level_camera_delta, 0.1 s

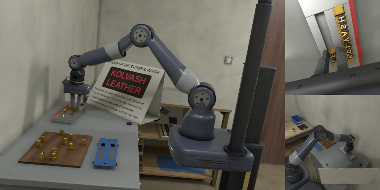R -289 390 1204, -1 100 0, -100 -1 7, 18. Base. Camera 1379, 3 23 97, 99 -11 0

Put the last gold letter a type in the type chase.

R500497500500500500508 B500500500
